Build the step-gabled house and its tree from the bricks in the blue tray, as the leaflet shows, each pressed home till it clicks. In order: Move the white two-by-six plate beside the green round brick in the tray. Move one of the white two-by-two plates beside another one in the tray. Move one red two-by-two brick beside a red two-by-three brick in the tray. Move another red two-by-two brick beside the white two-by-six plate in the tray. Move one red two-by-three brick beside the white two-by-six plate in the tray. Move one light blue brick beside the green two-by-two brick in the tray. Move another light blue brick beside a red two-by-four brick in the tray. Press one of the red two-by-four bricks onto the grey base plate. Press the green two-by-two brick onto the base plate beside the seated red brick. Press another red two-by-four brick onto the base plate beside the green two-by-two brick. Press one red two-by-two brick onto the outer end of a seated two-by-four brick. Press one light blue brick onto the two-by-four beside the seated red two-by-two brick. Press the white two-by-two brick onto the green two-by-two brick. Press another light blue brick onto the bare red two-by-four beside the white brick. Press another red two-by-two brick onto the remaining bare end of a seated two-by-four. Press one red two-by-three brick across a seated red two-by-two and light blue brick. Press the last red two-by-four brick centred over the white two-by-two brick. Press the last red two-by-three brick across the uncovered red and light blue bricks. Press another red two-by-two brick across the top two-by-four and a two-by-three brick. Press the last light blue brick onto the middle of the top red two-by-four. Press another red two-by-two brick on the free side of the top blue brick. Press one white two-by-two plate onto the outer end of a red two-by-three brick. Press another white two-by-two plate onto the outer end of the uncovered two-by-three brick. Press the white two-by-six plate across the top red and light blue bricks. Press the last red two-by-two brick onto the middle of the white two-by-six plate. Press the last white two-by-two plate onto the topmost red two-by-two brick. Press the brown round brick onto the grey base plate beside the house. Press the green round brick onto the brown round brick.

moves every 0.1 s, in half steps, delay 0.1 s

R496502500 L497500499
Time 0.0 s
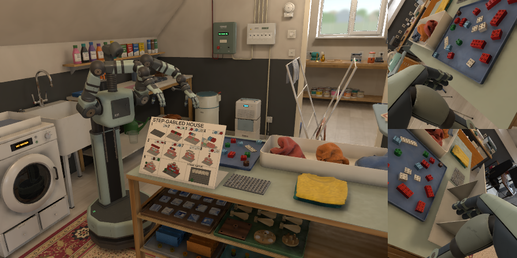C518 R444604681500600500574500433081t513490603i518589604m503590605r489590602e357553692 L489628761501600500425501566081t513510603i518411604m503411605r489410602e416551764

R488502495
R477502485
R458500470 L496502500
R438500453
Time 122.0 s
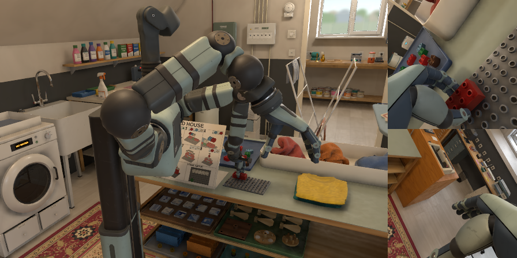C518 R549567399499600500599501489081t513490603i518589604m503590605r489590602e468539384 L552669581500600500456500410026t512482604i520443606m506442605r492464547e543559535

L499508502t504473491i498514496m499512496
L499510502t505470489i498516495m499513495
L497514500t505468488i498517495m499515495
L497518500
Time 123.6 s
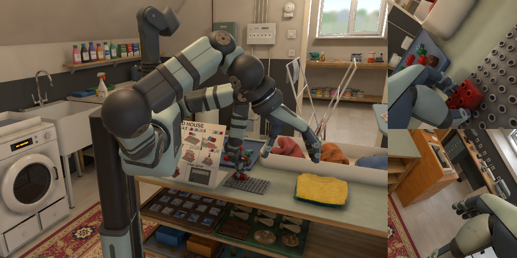C518 R549567399499600500599501489081t513490603i518589604m503590605r489590602e468539384 L552670581500600501455501411026t512482604i519444606m504443604r492464547e544561535

hold
L504504498
L511504495
L521504491e495490486
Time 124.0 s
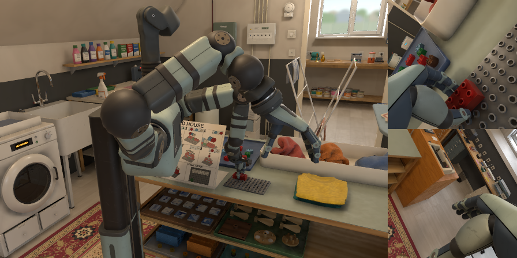C518 R549567399499600500599501489081t513490603i518589604m503590605r489590602e468539384 L553670581500600500455500410026t512482604i519444606m504444604r492464547e544560534

L525504489t504468488i499517494
L525504489
L519504491
L511504495
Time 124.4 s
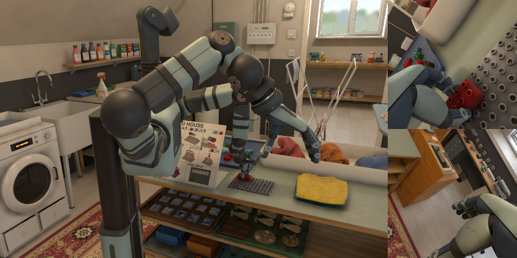C518 R549567399499600500599501489081t513490603i518589604m503590605r489590602e468539384 L558670578500600500456500410025t512482604i520444606m504444604r492464547e543560532

hold
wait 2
Lt501483496i499508498m500507498
Lt501500500i500501500m500501500
Lt500501500i500499500m500499500
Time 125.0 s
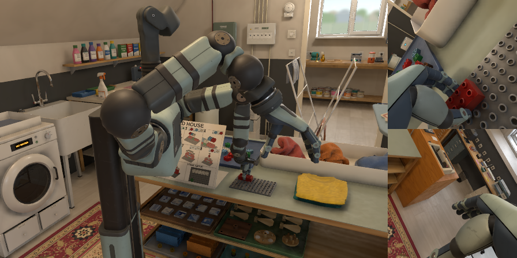C518 R549567399499600500599501489081t513490603i518589604m503590605r489590602e468539384 L559670578500600500456500410027t512483605i520444606m505444604r492464547e543560532

hold
Lt500499500i500499500m500499500
Lt500500499i500499500m500499500
Lt500504500i500495500m500495500
Lt500506499i500489499m500490500r500501504
Lt501506500i499487499r500502505
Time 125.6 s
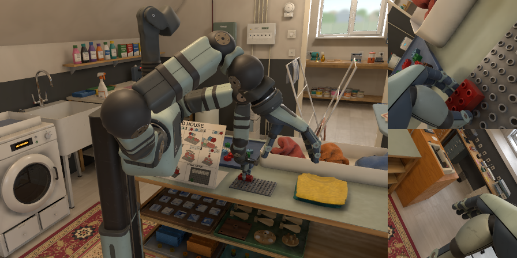C518 R549567399499600500599501489081t513490603i518589604m503590605r489590602e468539384 L559670578500600500455500410034t512487604i520440606m505440604r492464547e543560532

Lt501502500i500492499r500502506
Li500499500r500501505
hold
L499496502t500499500
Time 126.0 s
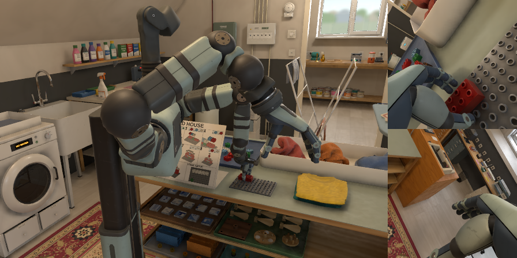C518 R549567399499600500599501489081t513490603i518589604m503590605r489590602e468539384 L559670578500600500456500410046t513490604i520431605m505432605r492467554e543560532

L499486502
L499468504m501500501
L503446507500502500500
L510430520500506500500
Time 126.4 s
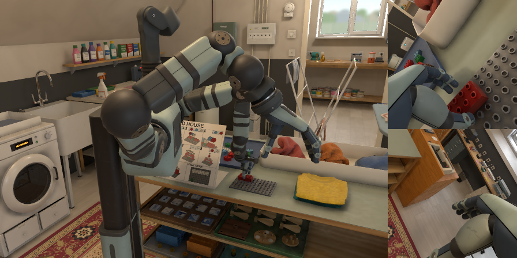C518 R549567399499600500599501489081t513490603i518589604m503590605r489590602e468539384 L559665578500600500455500411045t513489604i520432605m505432605r492466555e541553532

L525424540500510500500
L536432560497516500500
L543448578497522500500
L543466590500528500500
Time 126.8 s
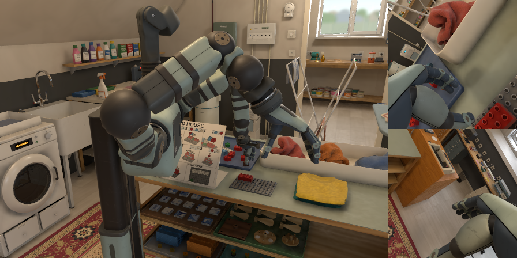C518 R549567399499600500599501489081t513490603i518589604m503590605r489590602e468539384 L565649587500600500447500415045t513489604i520432605m506432605r492466555e536539545

L539480597500534500500
L532488597498536499500
L522494592498538499500
L516498588501538498500
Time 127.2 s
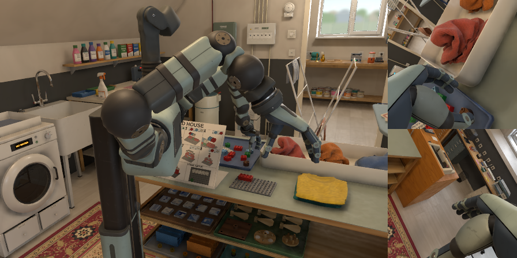C518 R549567399499600500599501489081t513490603i518589604m503590605r489590602e468539384 L573645608500600499428499430045t513489604i520432605m506432605r492466555e533538566

L509502580501538498500
L504506574500538500500
L500508572500538500500
L497512569500538500500
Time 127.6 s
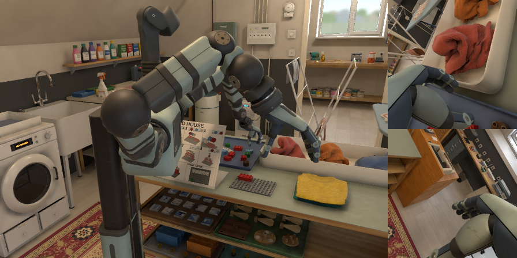C518 R549567400499600500599501489081t513490603i518589604m503590605r489590602e468539384 L575645625500600500412500453045t513489604i520432605m506432605r492466555e530543584

L493516564498536499500
L490520559498536499500
L489524553500538500500
L491530547500538500500
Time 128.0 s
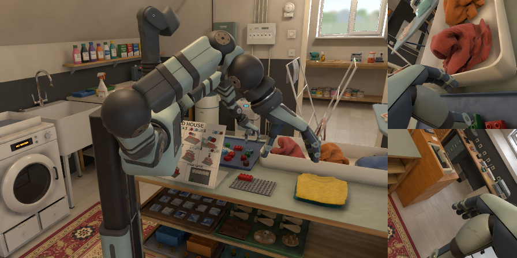C518 R549567400499600500599501489081t513490603i518589604m503590605r489590602e468539384 L574649639499600500402499479045t513489604i520432605m506432605r492466555e525554599

L491538540500536497500
L489542532500536497500
L491546523500536500500
L493544513500532500500
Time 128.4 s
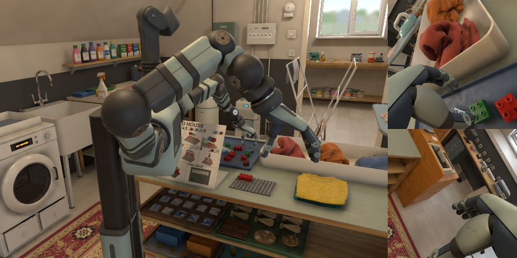C518 R549567400499600500599501489081t513490603i518589604m503590605r489590602e468539384 L573657647500600500400500507045t513489604i520432605m506432605r492466555e519571610

L495534506500524500500
L498518503501516498500
hold
hold
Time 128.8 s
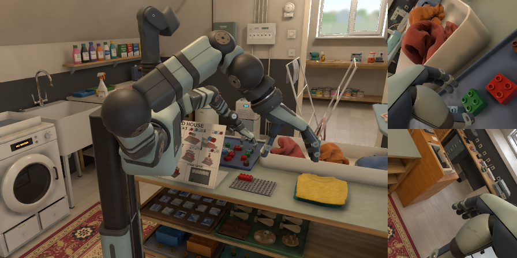C518 R549567400499600500599501489081t513490603i518589604m503590605r489590602e468539384 L572663649500600500403500523045t513489604i520432605m506432605r492466555e515580613

hold
L498502499
L498504499
L500510497
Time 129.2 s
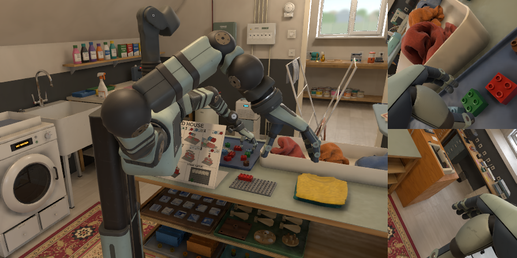C518 R549567400499600500599501489081t513490603i518589604m503590605r489590602e468539384 L572663648500600500403500523045t513489604i520432605m506432605r492466555e515580613

L500518493500498500500
L499526494
L500530497
L497524500
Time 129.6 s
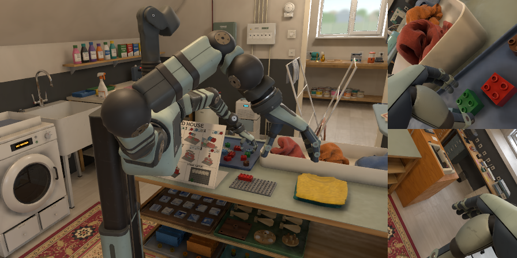C518 R549567400499600500599501489081t513490603i518589604m503590605r489590602e468539384 L572667647500600500403500522045t513489604i520432605m506432605r492466555e515584613

L497516500
L498510499
hold
hold
